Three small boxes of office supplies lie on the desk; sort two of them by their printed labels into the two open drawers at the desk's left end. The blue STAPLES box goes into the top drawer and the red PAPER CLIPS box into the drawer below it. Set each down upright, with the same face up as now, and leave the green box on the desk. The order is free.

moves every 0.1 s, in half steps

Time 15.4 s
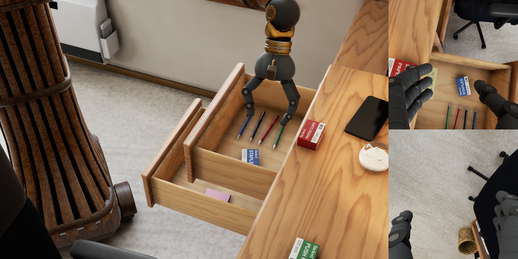C544 R312702350500600500595500532126t500425645i523574647m500574647r477574647e307647435 L536706472484589458407501536066t500542645i523459647m500459647r477460646e506630572

L552452474502518499500
L555468477502510499500
L556482478502506499500
L553488480502504499500
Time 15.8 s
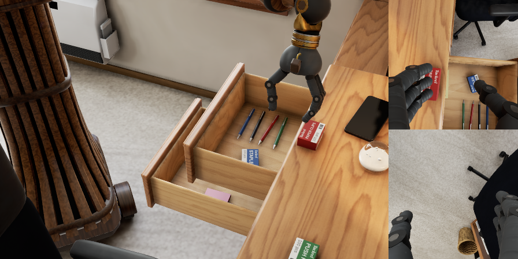C544 R312702350500600500595500532126t500425645i523574647m500574647r477574647e307647435 L548699468480590460410500544066t500542645i523459647m500459647r477460646e506637559

L547488483
L538490486501502497500
L529492487503502496500
L522500491504502498500
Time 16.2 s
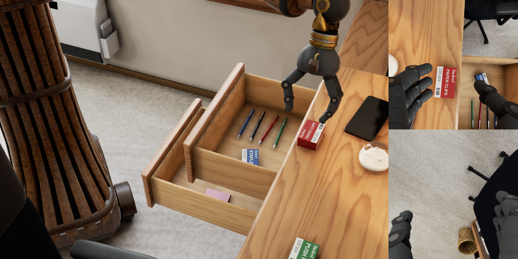C544 R312702350500600500595500532126t500425645i523574647m500574647r477574647e307647435 L556698464481590462411500545066t500542645i523459647m500459647r477460646e506640548

L514508493502502499500
hold
hold
hold
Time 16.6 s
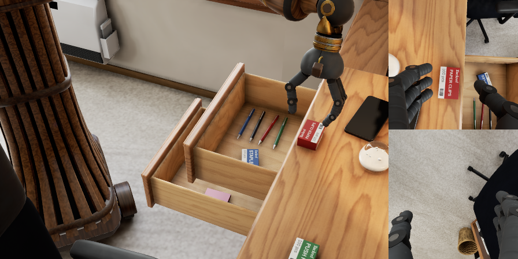C544 R312702350500600500595500532126t500425645i523574647m500574647r477574647e307647435 L557699464480591462411500546066t500542645i523459647m500459647r477460646e505641544

hold
hold
L504514498t500497500i500501500m500501500r500501500
L507528496t500489499i500505500m500505500r500506500
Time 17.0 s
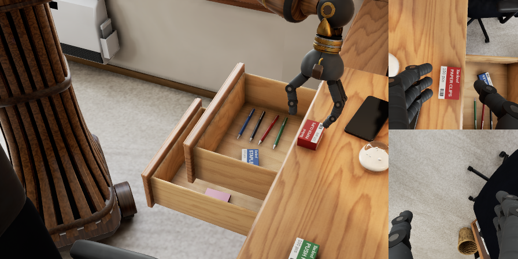C544 R312702350500600500595500532126t500425645i523574647m500574647r477574647e307647435 L558701464481591462411500546064t500541645i523460647m500460647r477460646e505641543

L505538497502500499500t500497500i500502500m500502500r500502500
L504542498t500488498i500507499m500507499r500507499
L502540499t500502500i500501500m500501500r500500501
L502532499r500499500
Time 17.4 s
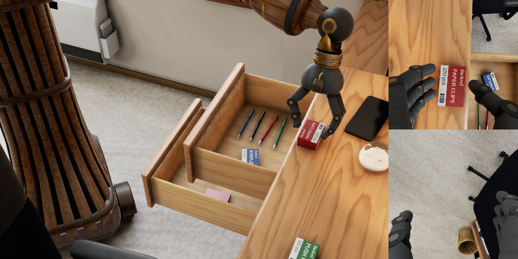C544 R312702350500600500595500532126t500425645i523574647m500574647r477574647e307647435 L559710463481591463411500546053t500535644i523464646m500464646r477464647e503644538

L500522500t500505501
L500516500r500499500
L500512500
L500506500
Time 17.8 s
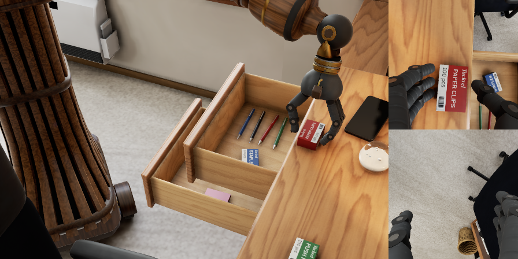C544 R312702350500600500595500532126t500425645i523574647m500574647r477574647e307647435 L559713463481591463411500546057t500538645i523463647m500463647r477463647e502645535

L500502500
hold
hold
Lt500492500i500509500m500508500r500508500
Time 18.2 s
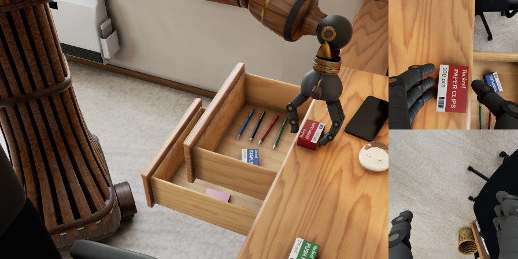C544 R312702350500600500595500532126t500425645i523574647m500574647r477574647e307647435 L559714463481591463411500546057t500538645i523463647m500463647r477463647e502645535

Lt500488500i500512500m500512500r500512500
Lt500488500i500512500m500512500r500512500
Lt500496499i500502499m500502499r500502499
Lt500488496i500504498m500505498r500504498
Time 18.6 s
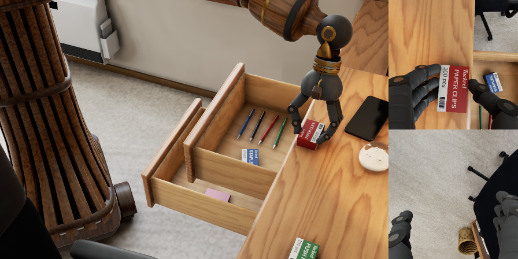C544 R312702350500600500595500532126t500425645i523574647m500574647r477574647e307647435 L559713463481591463411500546042t500531645i523472647m500471647r477471647e502645535

Lt500477492i500510497m500510497r500509497
Lt500472489i500514496m500515496r500514496
Lt500474490r500514497
L501490502t500473490i500516496m500517496r500516497
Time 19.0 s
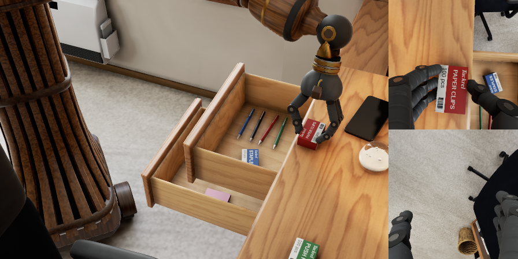C544 R312702350500600500595500532126t500425645i523574647m500574647r477574647e307647435 L559713463481591463411500546039t500528644i523475645m500471646r477471646e502645535

L501480502i500513497r500516496
L500464500i500511498m500518495r500517496
L498454501
L498466501
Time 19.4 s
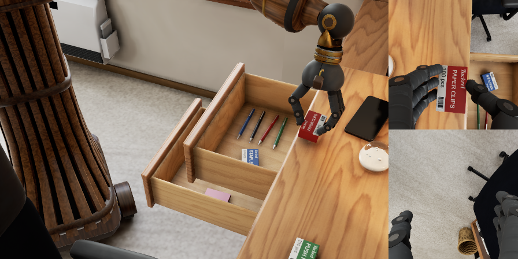C544 R312702350500600500595500532126t500425645i523574647m500574647r477574647e307647435 L559706463481591463411500546039t500527644i523475646m500471647r477472646e504643539

hold
hold
Lt500479492i500510497m500510498r500522494
Lt500486496i500504500m500501502r500519496
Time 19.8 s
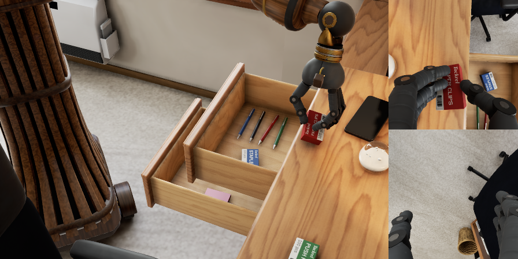C544 R313702350500600500595500532126t500425645i523574647m500574647r477574647e307647435 L559705463481591463411500546018t500520642i523487643m500484643r477468647e504643539

L500500500498500501500t500492498i500499501m500497502r500517496
L500504500t500495499i500495502m500495502r500515497
L500508500t500498500i500494502m500493502r500513497
L500512500t500500501i500494501m500493502r500512497
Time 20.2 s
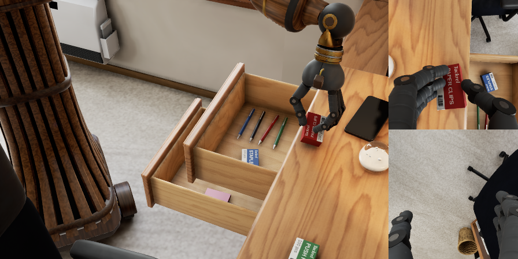C544 R312702350500600500595500532126t500425645i523574647m500574647r477574647e307647435 L559707463481591462411500546025t500522644i523483645m500479646r477469647e504643539

L501510502t500501500i500495501r500510498
L499506503t500501500i500496501m500499500r500508499
L498504501
L500504500t500497499m500502499r500509498
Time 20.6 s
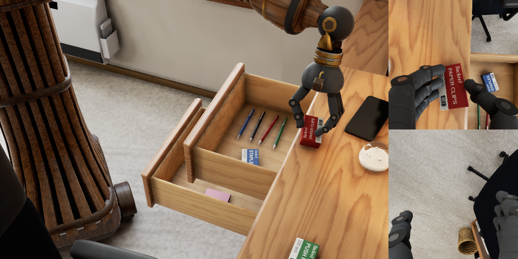C544 R312702350500600500595500532126t500425645i523574647m500574647r477574647e307647435 L559708463481591462411500546032t500526645i523479646m500477646r477472647e503644538

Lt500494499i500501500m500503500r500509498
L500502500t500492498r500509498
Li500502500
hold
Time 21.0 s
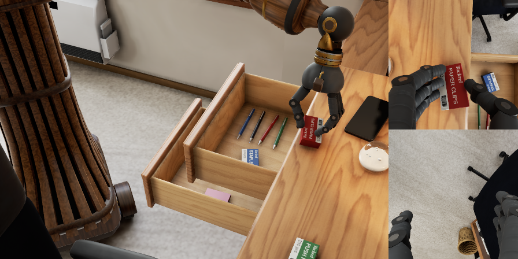C544 R312702350500600500595500532126t500425645i523574647m500574647r477574647e307647435 L559708463481591462411500546031t500527645i523480646m500478646r477473647e503644538

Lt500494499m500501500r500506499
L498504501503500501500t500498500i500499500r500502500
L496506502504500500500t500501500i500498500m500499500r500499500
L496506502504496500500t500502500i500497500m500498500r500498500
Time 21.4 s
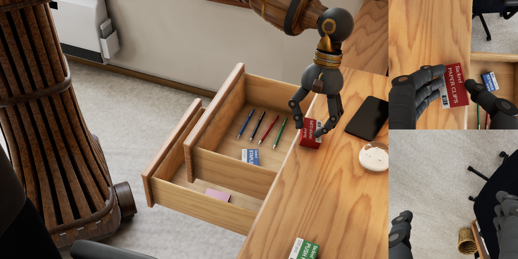C544 R312702350500600500595500532126t500425645i523574647m500574647r477574647e307647435 L558709463481591464411499545032t500527645i523479646m500477646r477472647e503644537

L497504504504490498500t500504500i500496500m500496500r500497500
L499502503504486498500t500508499i500488500m500490500r500492499
L500506504505484497500t500514500i500482501m500480501r500486500
L500510504507482496500m500478501r500490500
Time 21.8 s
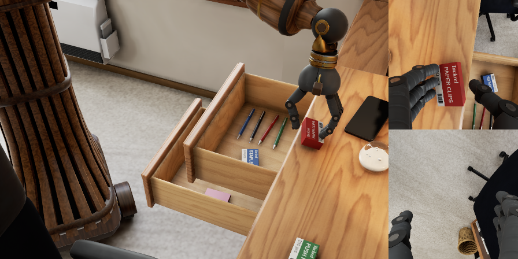C544 R312702350500600500595500532126t500425645i523574647m500574647r477574647e307647435 L558710464487593465406500535055t500536645i523466647m500464647r477462647e503645540

L497514504506480499500i500490500m500482500
L498514501504484500500m500495500
L498512501504490498500m500503500
L499510503m500505500
